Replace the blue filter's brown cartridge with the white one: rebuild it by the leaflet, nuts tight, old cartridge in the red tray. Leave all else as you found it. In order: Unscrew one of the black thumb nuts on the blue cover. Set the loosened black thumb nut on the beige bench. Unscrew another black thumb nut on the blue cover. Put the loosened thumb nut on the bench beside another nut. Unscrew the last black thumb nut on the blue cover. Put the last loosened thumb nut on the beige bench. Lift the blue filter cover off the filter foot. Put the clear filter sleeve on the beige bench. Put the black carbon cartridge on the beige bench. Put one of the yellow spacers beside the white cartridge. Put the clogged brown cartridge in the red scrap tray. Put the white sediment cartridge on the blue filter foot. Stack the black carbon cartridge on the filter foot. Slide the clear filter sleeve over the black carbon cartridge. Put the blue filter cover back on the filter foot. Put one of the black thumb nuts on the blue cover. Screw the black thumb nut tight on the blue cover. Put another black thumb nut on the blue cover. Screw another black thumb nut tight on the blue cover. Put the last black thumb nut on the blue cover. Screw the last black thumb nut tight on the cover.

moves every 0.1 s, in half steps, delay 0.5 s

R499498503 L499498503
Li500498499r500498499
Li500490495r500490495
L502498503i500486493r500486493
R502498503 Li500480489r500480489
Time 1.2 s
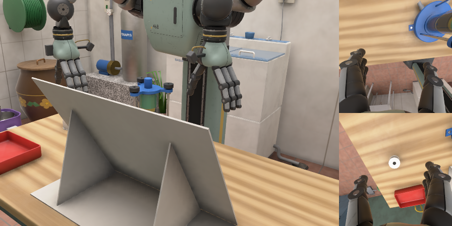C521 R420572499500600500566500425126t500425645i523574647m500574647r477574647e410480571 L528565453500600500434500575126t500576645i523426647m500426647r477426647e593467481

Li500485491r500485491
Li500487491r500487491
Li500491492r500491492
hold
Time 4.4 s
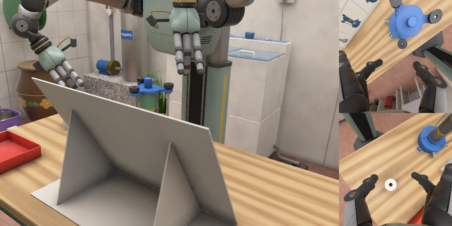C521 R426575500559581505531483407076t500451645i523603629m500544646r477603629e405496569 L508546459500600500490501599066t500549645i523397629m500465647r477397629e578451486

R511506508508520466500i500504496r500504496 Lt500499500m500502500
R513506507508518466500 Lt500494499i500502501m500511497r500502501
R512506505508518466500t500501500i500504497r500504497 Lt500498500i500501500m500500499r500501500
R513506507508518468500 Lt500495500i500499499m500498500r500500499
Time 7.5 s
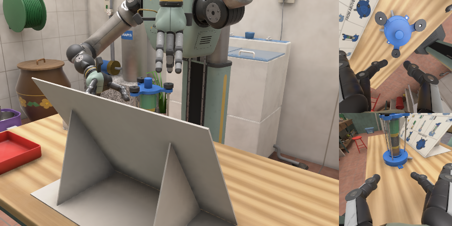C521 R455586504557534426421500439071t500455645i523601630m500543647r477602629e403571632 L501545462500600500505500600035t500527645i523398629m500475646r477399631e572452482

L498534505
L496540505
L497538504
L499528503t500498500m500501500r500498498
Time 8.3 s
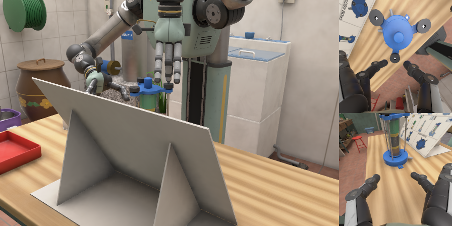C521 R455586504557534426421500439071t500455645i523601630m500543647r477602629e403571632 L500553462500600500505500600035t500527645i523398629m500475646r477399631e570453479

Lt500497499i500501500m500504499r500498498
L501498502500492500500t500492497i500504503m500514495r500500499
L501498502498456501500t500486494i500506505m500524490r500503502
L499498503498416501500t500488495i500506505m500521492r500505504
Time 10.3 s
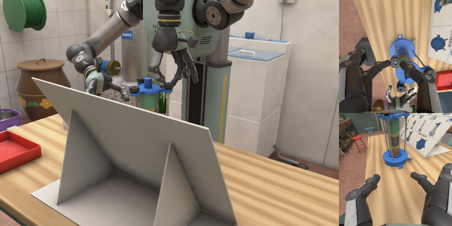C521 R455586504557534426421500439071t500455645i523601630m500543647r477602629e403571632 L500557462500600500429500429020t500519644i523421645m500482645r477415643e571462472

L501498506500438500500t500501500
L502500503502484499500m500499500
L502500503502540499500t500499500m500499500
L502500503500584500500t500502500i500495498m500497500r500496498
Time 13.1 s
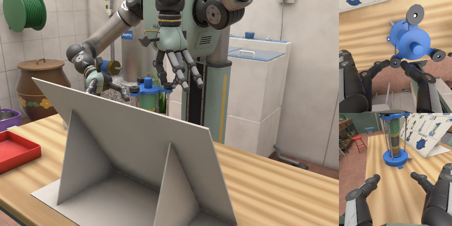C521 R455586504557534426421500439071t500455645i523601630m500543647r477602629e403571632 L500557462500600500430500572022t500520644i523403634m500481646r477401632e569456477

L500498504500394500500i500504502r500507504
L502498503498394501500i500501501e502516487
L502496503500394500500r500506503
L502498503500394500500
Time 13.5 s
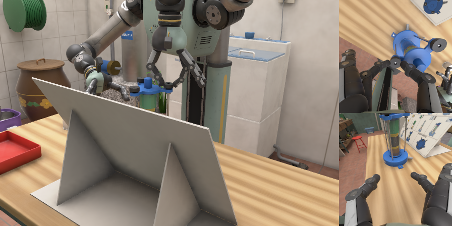C521 R455586504557534426421500439071t500455645i523601630m500543647r477602629e403571632 L500557462500600500400500501020t500520644i523410639m500481646r477408638e570458475

L502498503499394498500m500528487r500505502
L502496503499394498500t500486495i500498499m500522491r500503501
L500496504500394500500t500495499i500501500m500507498r500499500
L502498503500402500500t500501500i500501501m500499500r500497499
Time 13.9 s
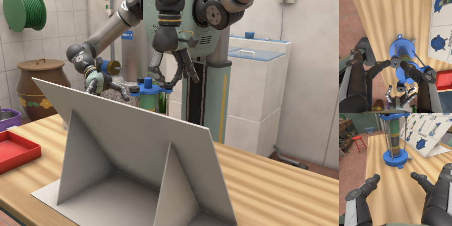C521 R455586504557534426421500439071t500455645i523601630m500543647r477602629e403571632 L500557462500600500429500430020t500520644i523416643m500482646r477415642e571461473

L502498503500438500500e498510492
hold
Lt500500499m500499499
L502498503500500500500t500502500i500499500m500497500r500498499
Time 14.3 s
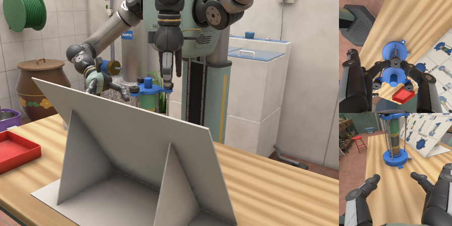C521 R455586504557534426421500439071t500455645i523601630m500543647r477602629e403571632 L500557462500600500501500400020t500520644i523413641m500482646r477421644e571463472

Lm500497500
L502498503500508500500m500498500
L501498502500544500500t500501499
L499498503500582500500
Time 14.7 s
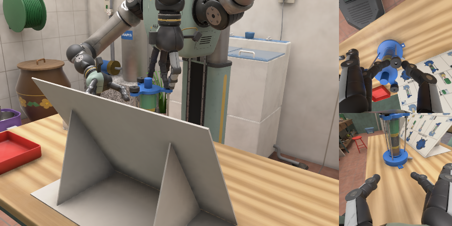C521 R455586504557534426421500439071t500455645i523601630m500543647r477602629e403571632 L500557462500600500537500407025t500523644i523414642m500480646r477418643e572465470

L499498503500602500500t500501500i500494496m500499500r500495497
L501498502500606500500r500488492
L501498502500606500500i500489492m500499501r500488492
L501498502500606500500t500500501r500490493e495494503
L502498503500606500500t500500501i500494496m500499501r500492494
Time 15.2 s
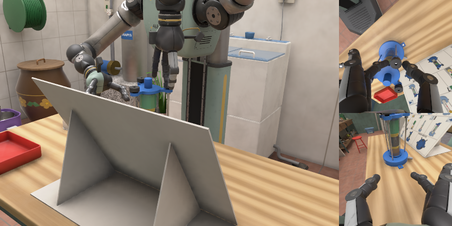C521 R455586504557534426421500439071t500455645i523601630m500543647r477602629e403571632 L500557462500600500516500401029t500525644i523415642m500477646r477416642e572464471

L501498502501606502500i500490492r500494495
L499498503501606502500t500501500i500492493
L499498503500606500500i500495496r500498498
L502498503500604500500i500497497
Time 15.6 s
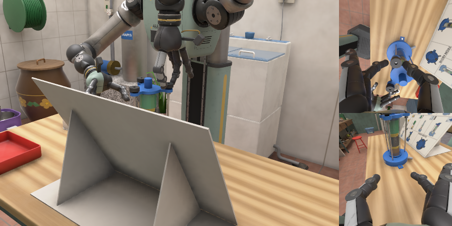C521 R455586504557534426421500439071t500455645i523601630m500543647r477602629e403571632 L500557462500600500441500419031t500526644i523409639m500476646r477405636e571461473

L502498503500604500500r500499499
L501498502500606500500i500499499
L501498502500606500500i500497497e494492506
L501498502501604502500
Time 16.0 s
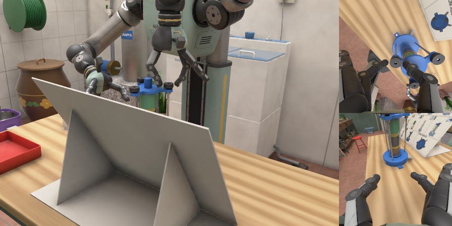C521 R455586504557534426421500439071t500455645i523601630m500543647r477602629e403571632 L500557462500600500401500486032t500526645i523400632m500476647r477399630e571460474

L501498502501606502500t500499500i500497497m500503499
L501498502500606500500t500496500m500506499
L502498503500598500500m500505500
L502498503500562500500t500496500m500504500
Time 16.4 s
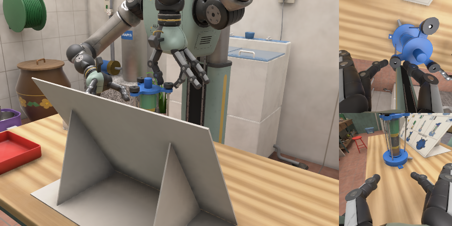C521 R455586504557534426421500439071t500455645i523601630m500543647r477602629e403571632 L500557462500600500420500560033t500526645i523400632m500476647r477398629e569456476

L499498503500516500500t500496500m500499500
L499498503500460500500t500496501i500497497
L499498503500416500500t500498499i500497498m500506498
L502498503498398501500t500492497i500500499m500517494r500504504
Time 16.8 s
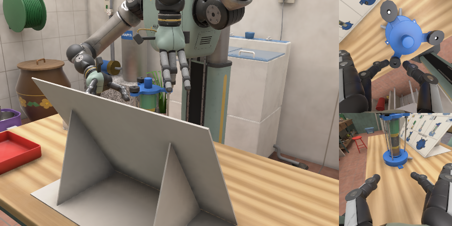C521 R455586504557534426421500439071t500455645i523601630m500543647r477602629e403571632 L500557462500600500486500599028t500525645i523400632m500479646r477398629e568454478

L502498503498394501500t500485494i500503502m500528489r500506505e506516485
L502498503500394500500t500481492i500506505m500532485r500506505
L500498504500394500500i500506505r500506505
L500498504500394500500t500481492i500506505r500506505
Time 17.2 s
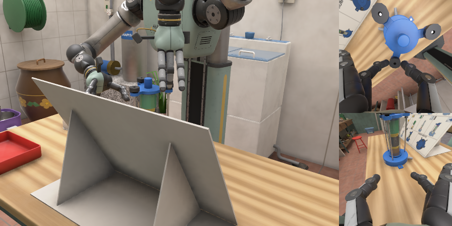C521 R455586504557534426421500439071t500455645i523601630m500543647r477602629e403571632 L500557462500600500482500598025t500521645i523400632m500478647r477398629e568454479

L500498504500394500500t500482492i500507505m500530486r500507505
L500498504499394498500i500507504m500529486
L500498504499394498500i500506504e498514488
L500498504500394500500t500482493i500506503m500529487r500504503
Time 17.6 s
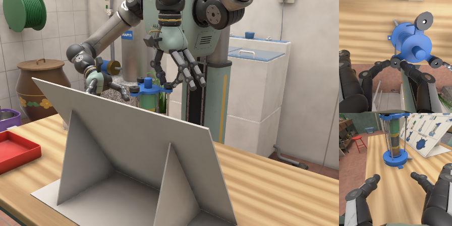C521 R455586504557534426421500439071t500455645i523601630m500543647r477602629e403571632 L500557462500600500418500557020t500519644i523403634m500482646r477403634e570457476

L502498503500396500500i500506503r500505503
L500498504500394500500
L500498504500394500500t500483493i500505502m500528487r500501500
L500498504500394500500t500484493i500505502m500527487r500501500
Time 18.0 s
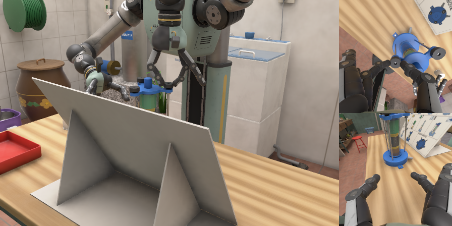C521 R455586504557534426421500439071t500455645i523601630m500543647r477602629e403571632 L500557462500600500402500481019t500519644i523412640m500482646r477410639e570459475

L500498504500394500500t500488496i500503501m500520492
L500498504500394500500t500496499i500499500m500507498
L500500504500402500500t500499500i500497499m500499500e496512489
L502500503500440500500t500500499i500497499
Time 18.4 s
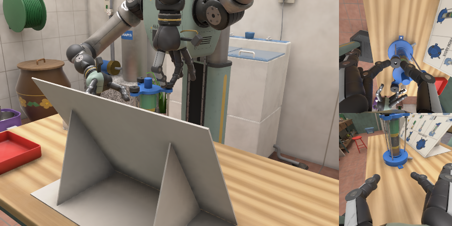C521 R455586504557534426421500439071t500455645i523601630m500543647r477602629e403571632 L500557462500600500444500417019t500520644i523418643m500482646r477415642e571462473

L502500503500484500500m500499500
L502498503500540500500t500500499m500499500
L500498504502584499500t500502500m500497500
L499498503500602500500t500503500m500496500
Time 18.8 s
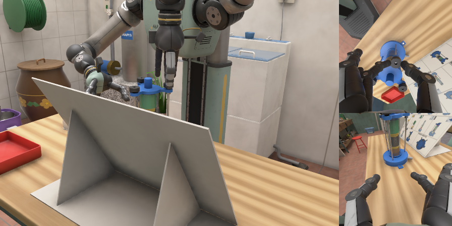C521 R455586504557534426421500439071t500455645i523601630m500543647r477602629e403571632 L500557462500600500520500402021t500521645i523420644m500482646r477416642e572463471

L499498503500606500500t500503500m500497500
L499498503500606500500e495494503
L501498502500606500500
L501498502500606500500i500490494m500499500r500491495
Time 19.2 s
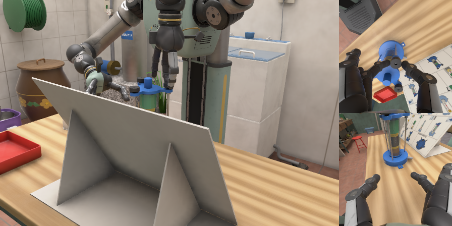C521 R455586504557534426421500439071t500455645i523601630m500543647r477602629e403571632 L500557462500600500516500401024t500523644i523418643m500480646r477416642e572464471

L501498502500606500500i500486492r500487492
L501498502501604502500i500487491m500499500r500488491
L502498503501604502500t500500501i500488491m500499500
L502498503500606500500r500496497
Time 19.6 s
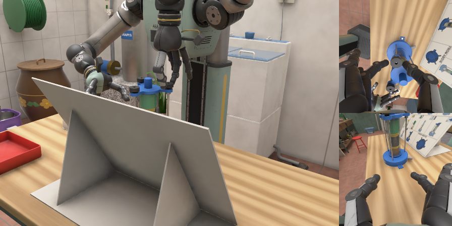C521 R455586504557534426421500439071t500455645i523601630m500543647r477602629e403571632 L500557462500600500441500419031t500526644i523418643m500477647r477416642e571462472

L501498502500606500500i500494495
L499498503500604500500e493492504
L501498502500606500500r500496497
L501498502500606500500i500499499r500496496
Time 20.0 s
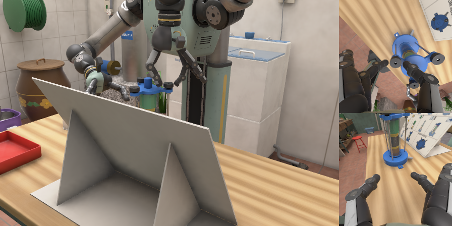C521 R455586504557534426421500439071t500455645i523601630m500543647r477602629e403571632 L500557462500600500401500485032t500526644i523405636m500476647r477405635e570460474

L501498502501606502500t500498500m500502500r500496496
L502498503501606502500t500494500m500505500
L502498503500598500500
L501498502500562500500t500494500m500505500
